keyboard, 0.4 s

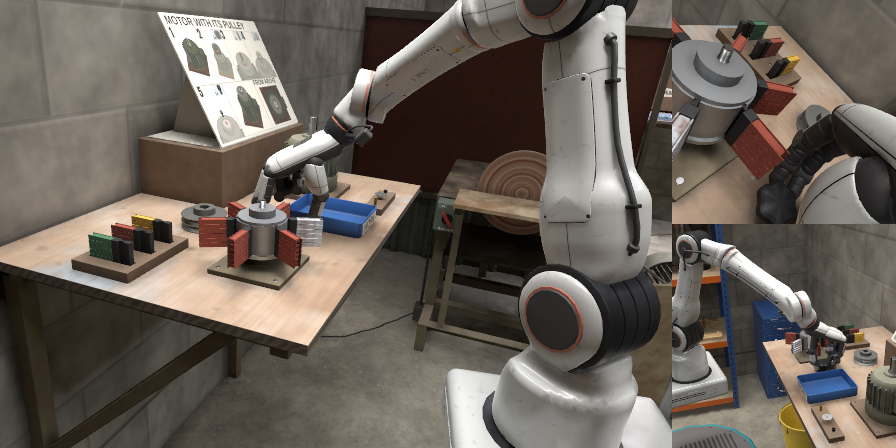R -62 358 914, -1 100 0, -100 -1 0, 41, tips 21 33 176, 34 97 178, 8 94 178, -15 61 80, -32 59 73. Base. Camera 1185, 3 35 93, 100 -8 0

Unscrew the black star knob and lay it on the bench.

> r19 s1 z12 thumb 0 -6 0 index 0 6 0 middle 0 8 0 ring 0 0 6 little 1 -1 0
